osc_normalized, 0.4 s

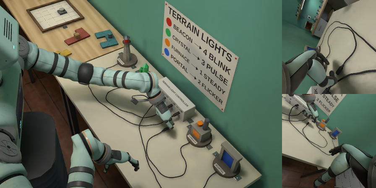R 419 -207 127, 0 0 -100, 100 0 0, 81, tips 13 -10 103, 18 89 104, 3 90 105. L 634 16 41, 25 10 -96, -39 92 0, 13, tips 14 -21 90, 15 -57 91, 6 -36 62. Base. Camera 379 -807 1110, 12 68 -72, 99 -17 0

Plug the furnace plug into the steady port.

[0.000, 0.000, 0.000, 0.000, 0.000, 0.000, -1.00, 0.000, 0.000, 0.000, 0.000, 0.000, 0.000, 0.000, 0.000, 0.000, 0.004, 0.002, -0.105, 0.000, 0.000, 0.000, 0.67, 0.000, 0.000, 0.000, 0.000, 0.000, 0.000, 0.000, 0.000, 0.000, 0.000, 0.000, 0.000]
